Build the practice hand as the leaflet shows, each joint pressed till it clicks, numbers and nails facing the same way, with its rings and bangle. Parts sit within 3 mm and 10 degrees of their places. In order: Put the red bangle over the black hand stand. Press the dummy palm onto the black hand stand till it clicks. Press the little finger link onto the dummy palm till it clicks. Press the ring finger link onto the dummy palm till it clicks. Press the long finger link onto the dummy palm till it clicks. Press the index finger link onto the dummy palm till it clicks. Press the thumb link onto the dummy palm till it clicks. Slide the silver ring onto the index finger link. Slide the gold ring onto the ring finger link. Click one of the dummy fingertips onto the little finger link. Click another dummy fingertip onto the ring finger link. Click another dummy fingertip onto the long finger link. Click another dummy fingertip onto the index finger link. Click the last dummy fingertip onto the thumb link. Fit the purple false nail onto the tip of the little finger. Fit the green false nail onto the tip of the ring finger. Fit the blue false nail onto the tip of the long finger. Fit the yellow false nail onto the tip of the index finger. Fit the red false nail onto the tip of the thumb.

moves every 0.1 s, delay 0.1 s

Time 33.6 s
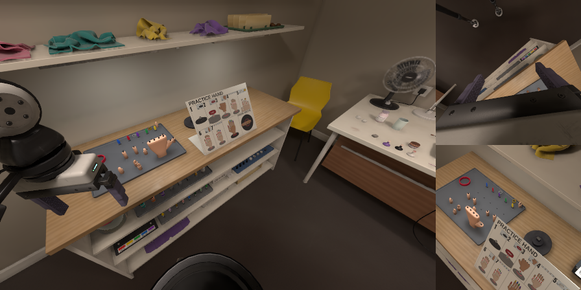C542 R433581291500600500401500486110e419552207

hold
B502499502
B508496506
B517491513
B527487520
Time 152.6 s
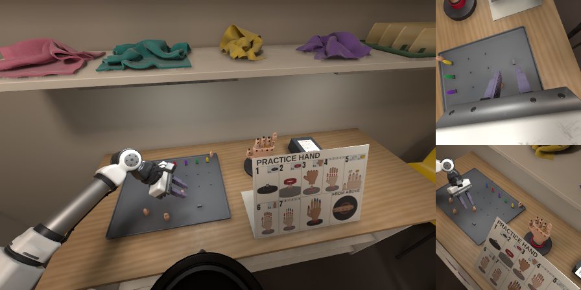C542 R466633329559581507511501401030e406589238

R471519477500498500500
R477517482
R482514486
R490509492
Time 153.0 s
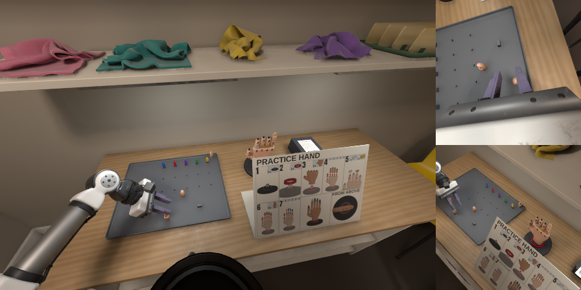C542 R452641318559580509514501401030e410594222

hold
hold
hold
hold
hold
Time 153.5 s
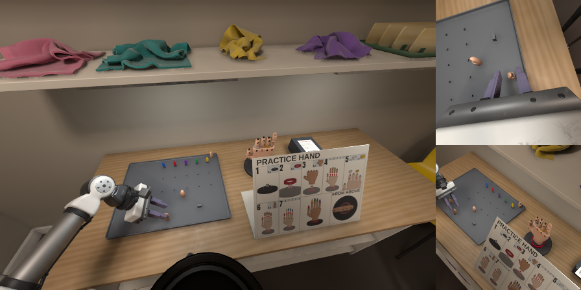C542 R451643317559580509514500401030e410594221

hold
R501507499500502500500
R501515498500503500500
R501518499
R500516500
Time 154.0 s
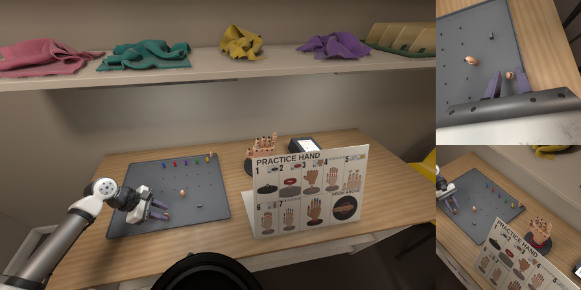C542 R451647316559580507512500401030e410595222

R500516500
R500514500
R500509500
hold
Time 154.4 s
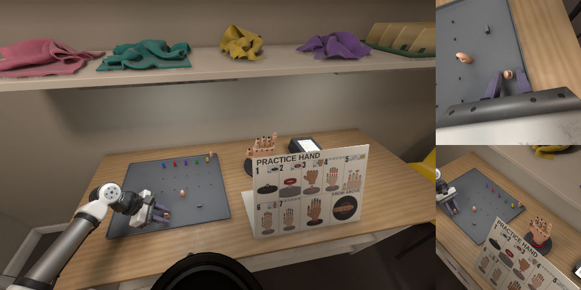C542 R451653316560580507512500401030e411599222

hold
R500499500500500500470
hold
R500500500
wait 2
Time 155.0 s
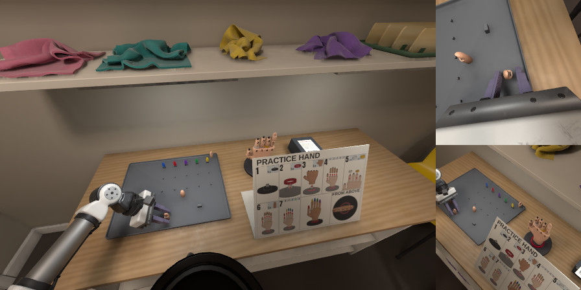C542 R451653316559580507512500401018e411599222

hold
hold
hold
R500494500
R500489500
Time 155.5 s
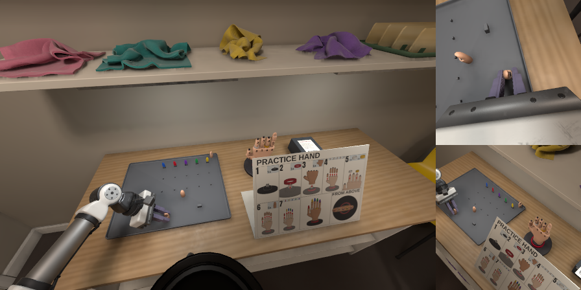C542 R451653316560580507512500401017e411599222

R500492500
R501495501
R506489504
R513479508
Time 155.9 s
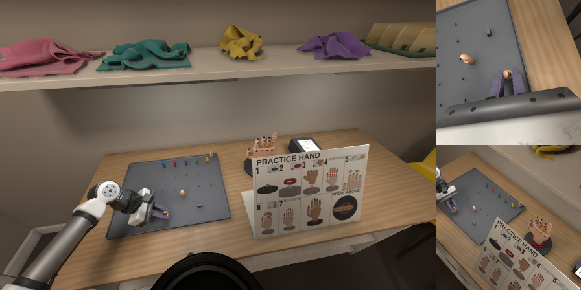C542 R451650317560580507512500401017e411597222

R524474516
R534473523
R540475527
R541477528500500499500
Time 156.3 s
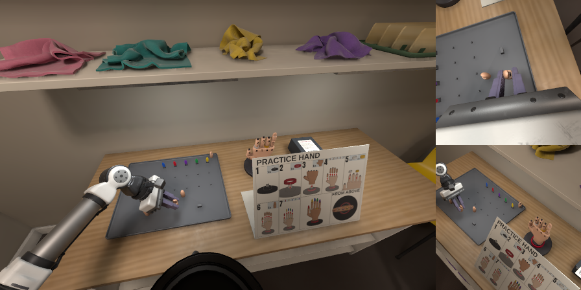C542 R465638326559580507511500401017e407592234

R542477528
R542478528
R542478528
R542478528
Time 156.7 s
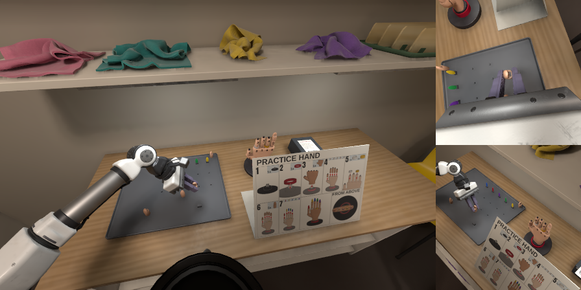C542 R481629336560580507511500401017e406588249

R542478528
R542478528
R542478529
R542478529e516480548
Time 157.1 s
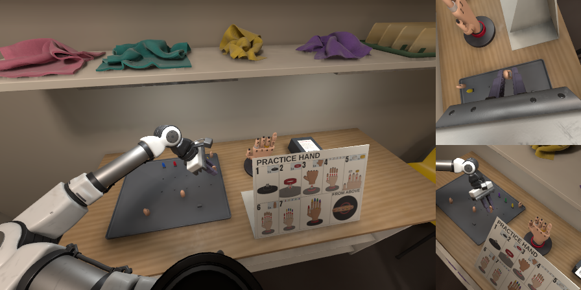C542 R499620348560580507511500401017e408582270

R542478529
R542478528
R542479528
R542478528
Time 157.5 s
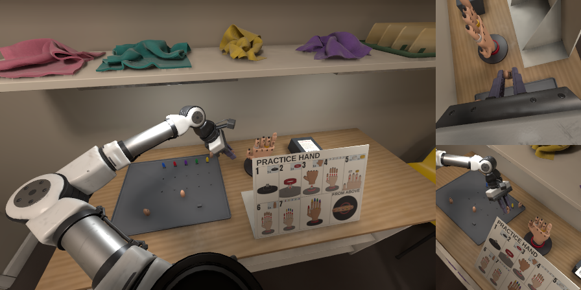C542 R519610362560580507511500401017e420572295

R542478529
R542479528500499500500
R541484526
R540490524
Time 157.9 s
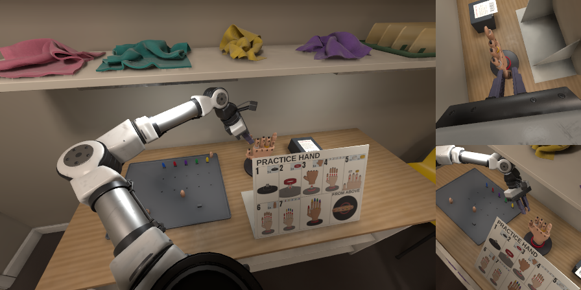C542 R537601373560580506512499401017e434566311

R539497522
R536502519
R530506513
R523507507
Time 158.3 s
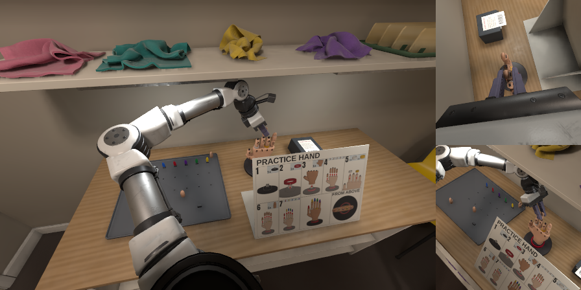C542 R551601380560580507512499401017e444565319

R512506503
R504502501
hold
hold
hold
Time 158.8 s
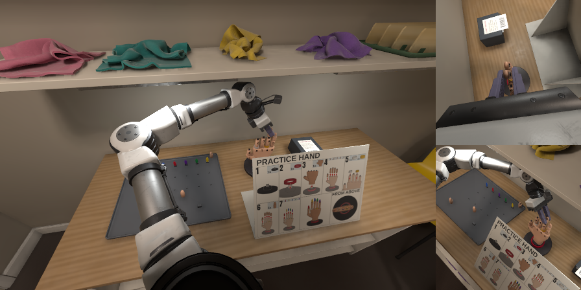C542 R556603382560580507512500401017e449565323

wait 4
R500501500
R500503500
R501505500
R501505501
R500506500
